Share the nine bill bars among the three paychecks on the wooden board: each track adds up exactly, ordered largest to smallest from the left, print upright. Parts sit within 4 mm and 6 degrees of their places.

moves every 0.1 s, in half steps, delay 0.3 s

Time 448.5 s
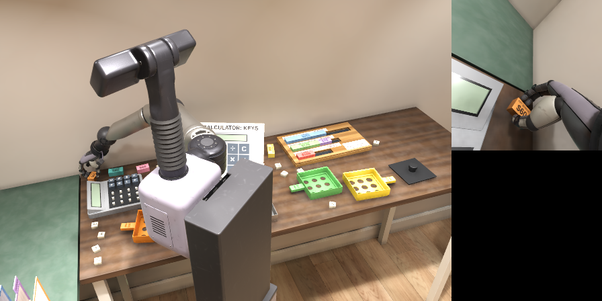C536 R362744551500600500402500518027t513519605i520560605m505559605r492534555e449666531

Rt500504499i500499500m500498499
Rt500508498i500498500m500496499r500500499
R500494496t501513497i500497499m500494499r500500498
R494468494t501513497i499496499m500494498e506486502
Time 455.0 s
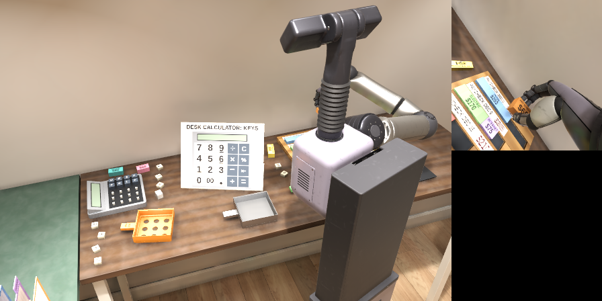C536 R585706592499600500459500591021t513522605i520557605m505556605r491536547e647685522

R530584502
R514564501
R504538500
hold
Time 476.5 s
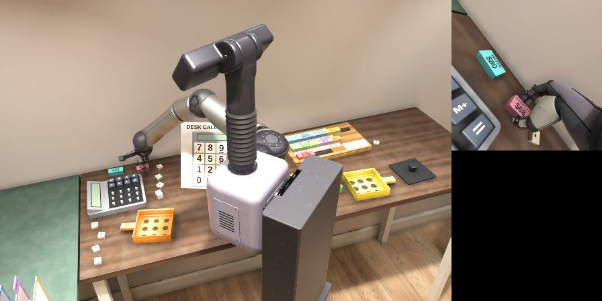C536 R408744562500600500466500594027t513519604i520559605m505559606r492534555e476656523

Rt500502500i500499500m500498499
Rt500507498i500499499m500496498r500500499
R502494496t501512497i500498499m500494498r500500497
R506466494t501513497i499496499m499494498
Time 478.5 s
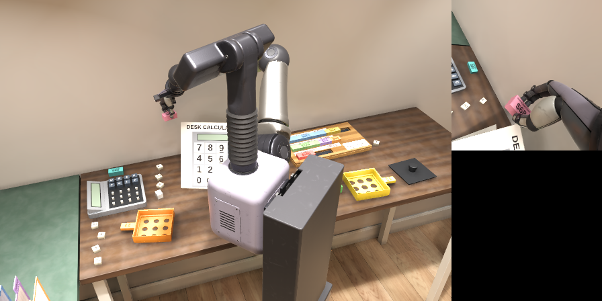C536 R445680557500600500445500584021t513521604i520556605m505555606r492535547e533624526

R500496496500498500500
hold
hold
R500498498500500500500 B500499499
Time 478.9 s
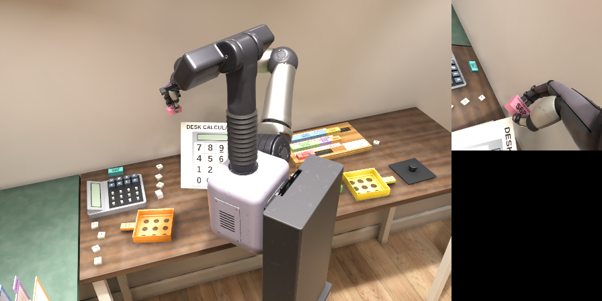C536 R447676557500600500444500583021t513521604i520556605m505555606r491536546e536626527

B496495494
B490487484
B483478472
B477469460
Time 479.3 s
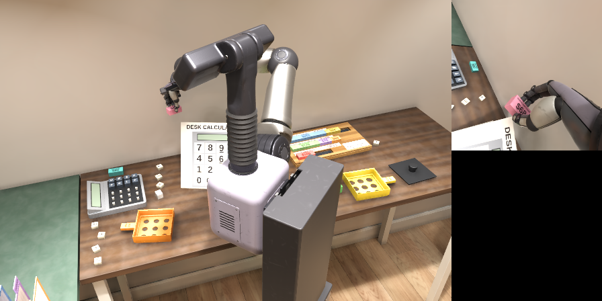C536 R447676557500600500444500583021t513521604i520556605m505555606r491536546e536626527

B471461450
B466455442
Rt499511498 B461451437
B459449433
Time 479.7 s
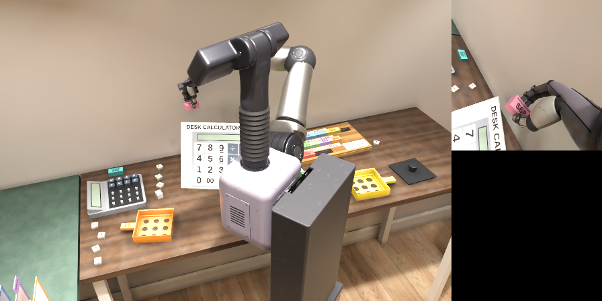C536 R472676567500600500452500588021t513521604i520556605m505555606r491536546e563626529

B458448431
B459449432
B461451435
B465455441
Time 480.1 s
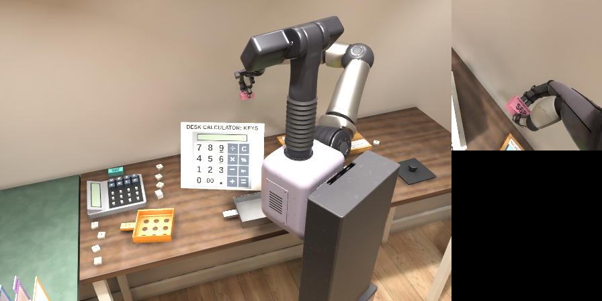C536 R518676579500600500467500594021t512521605i519555605m505555606r491536546e596626527

B469460448
B475467457
B481475468
Rt501511497 B488484480
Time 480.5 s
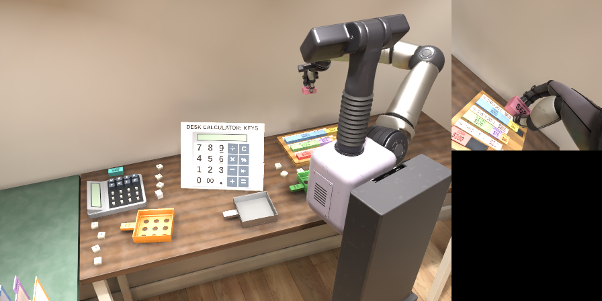C536 R574676583500600500486500599021t512521605i519555605m505555606r491536546e639626517

B495493491
hold
hold
hold
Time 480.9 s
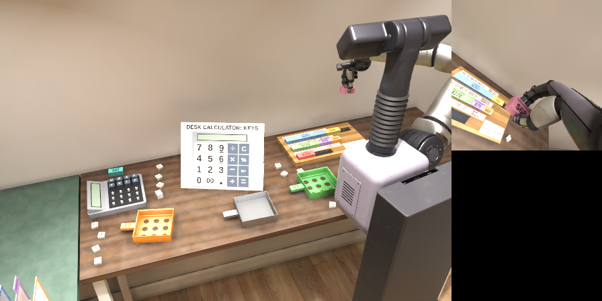C536 R604676580500600500496500600021t512521605i519555605m505555606r491536546e662626508

hold
hold
hold
hold
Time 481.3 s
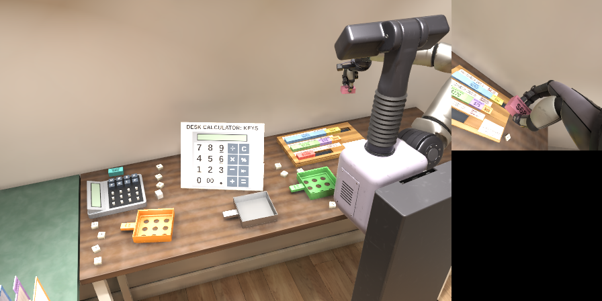C536 R602676580500600500496500600021t512521604i519555605m505555606r491536546e662626508

R503520512500496500500e509524513
R510544529500494500500e511540523
R519578553500488500500e508552535
R526604572500484500500
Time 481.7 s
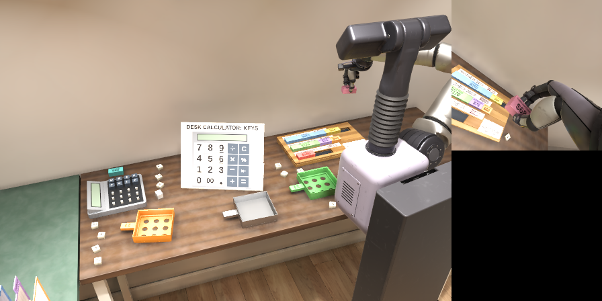C536 R603676580500600500496500600021t512521604i519555605m505555606r491536546e662627508

R527622582500482500500
R529630586502480500500
R531632586502480500500
R533632586502480500500
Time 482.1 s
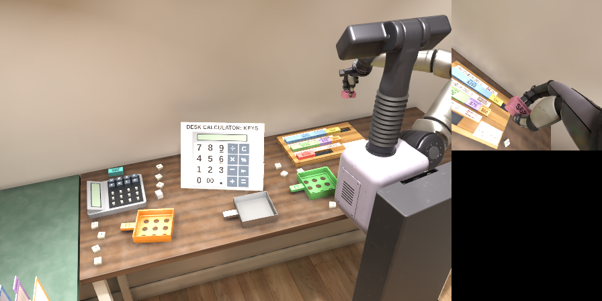C536 R605686587500600500491500600021t512521604i519555605m505555606r491536546e663633512

R531632580502482500500
R526628572502484500500t502511498
R519616555502488500500
R514600539504490500500
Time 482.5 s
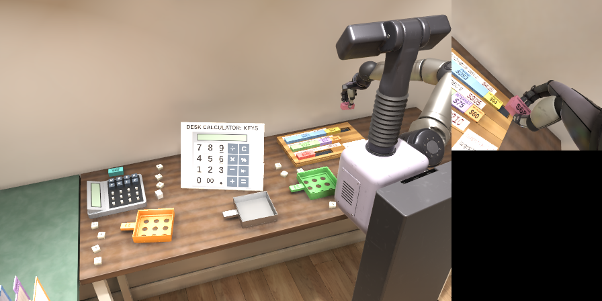C536 R611709602500600499479501598021t512521604i519555605m505555606r491536546e656642523

R507580522
R503560510
R500536502
hold
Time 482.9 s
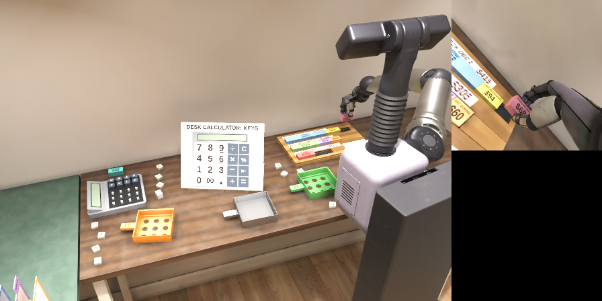C536 R614728611500600499472501596021t513521605i519555605m505555606r491536546e650652529

hold
hold
R498498498
hold
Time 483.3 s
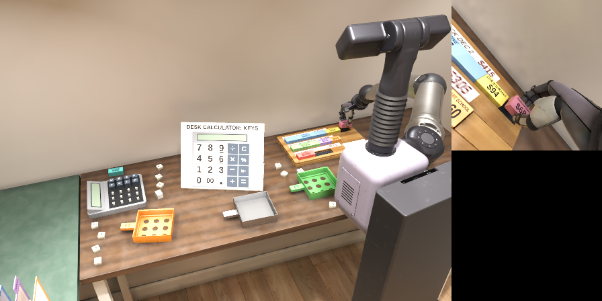C536 R615734612500600500471500596021t513521605i519555605m505555606r491536546e649654530

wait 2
R498504500500498498500
R496510502500494498500t500511497
R494512502
R494512500
R492510498502498500500
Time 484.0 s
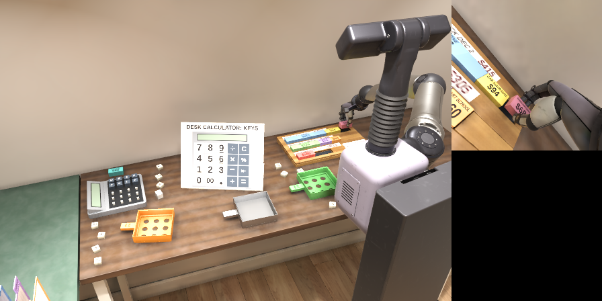C536 R615734612500600500471500596021t513521605i519555605m505555606r491536546e649654530

R492508496
R494510496
R498512496
R498514498
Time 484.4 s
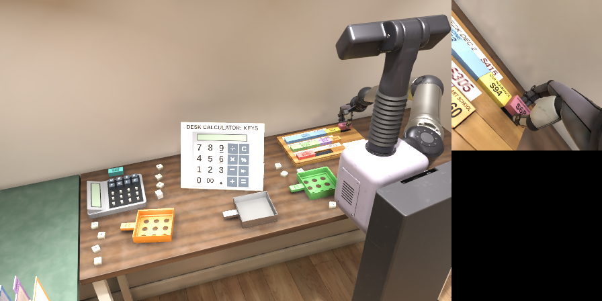C536 R614737613500600500469500595021t513521604i519555605m505555606r491536546e648656531

R498514498
R498510498
hold
hold
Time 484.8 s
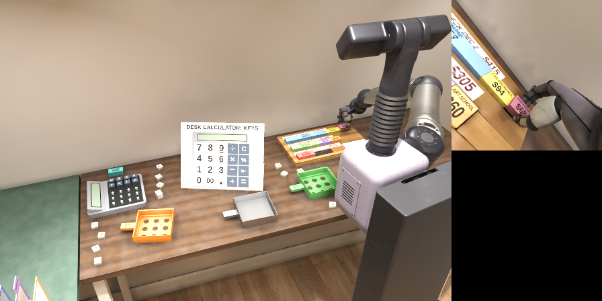C536 R614739613500600501469499595021t512521604i519555605m505555605r491536546e647657532

hold
Rt501513497m500496499
R498502500
hold
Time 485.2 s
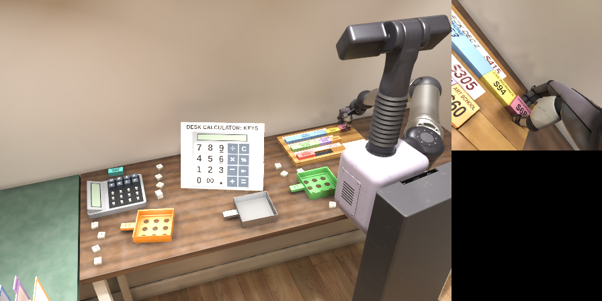C536 R614739613500600501469499595021t512520604i519555605m505554605r491536546e647657532

hold
Rt501506499i500498499m500498499
R498496500t500499500i500499500m500499500
Rt500498500i500502500m500501500
R498490498t500498500i500503500m500503500
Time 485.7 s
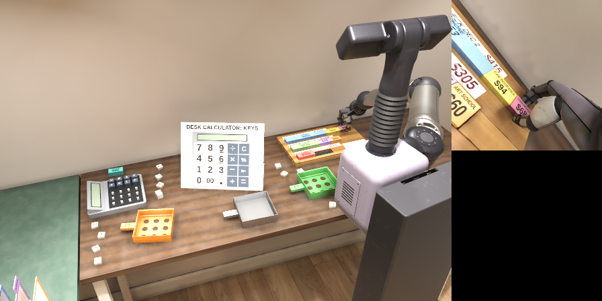C536 R614740613500600501469499595022t512520604i519555605m505554606r491536546e647657532

R498466496498500500500t500497500i500505500m500505500
R492436494t500493500i500508500m500510500r500499502e519472487
R469400480498504500500t500490500i500512501m500513500r501498505e517446483
R440378464498506500500t501493500r501498506e509426479
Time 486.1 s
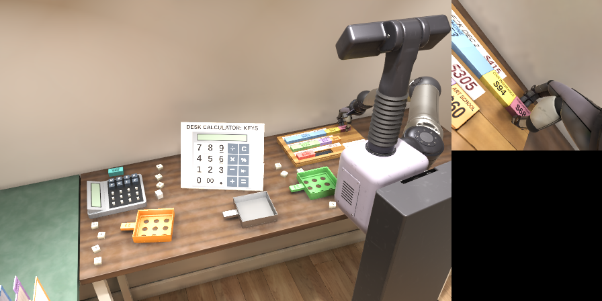C536 R613740613500600501469499595026t512517605i519557605m505556606r491536546e647657532

R407376446500510498500i500506500r501499505e489410479
R382388433500514498500r500500504e467408482
R366404424500516498500r500500503e447412487
R360412420500516500500e437420488
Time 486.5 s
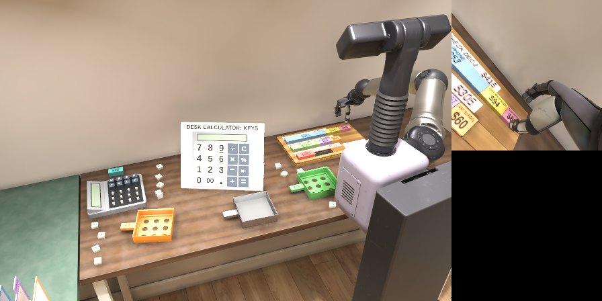C536 R606722609500600500471500596048t512509605i520569606m505570606r492534552e648646529

R357416418500516500500e427426488
R355418417500518500500e417432485
R355418417500518500500e409440485
R353418417500516500500
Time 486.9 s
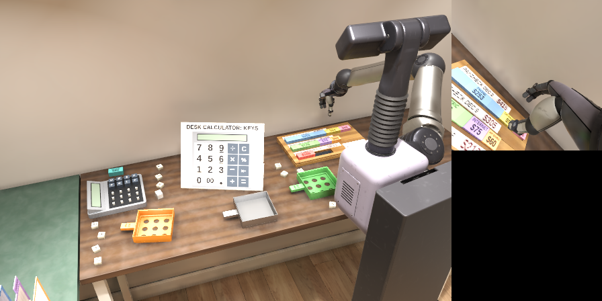C536 R584708597501600500479500598049t513508605i520570605m505570606r492534555e639633527

R353418415500516500500
R355420415500516500500
R357422418500516502500e392468470
R360424420500516502500e394478468
